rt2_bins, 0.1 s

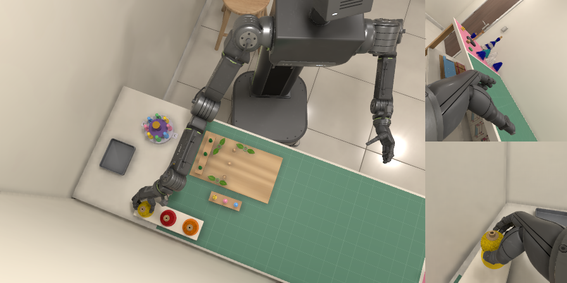R 636 -573 65, 67 -17 -73, -23 -97 1, 44, tips 13 11 104, 18 68 106, 4 68 105, -10 62 102, -23 63 92. L 382 333 77, 77 -64 10, -64 -76 8, 81, tips 13 10 103, 18 -89 104, 3 -89 105, -11 -90 102, -24 -88 86. Base. Camera 647 -285 1384, -21 -2 -98, -4 100 -2

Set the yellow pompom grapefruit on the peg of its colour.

0 128 128 125 128 128 128 122 128 128 128 128 128 128 128 128 128 128 128 128 128 128 128 128 128 128 128 128 128 0 128 128 128 128 128 128 128 128 128 128 128 128 128 128 128 128 128 128
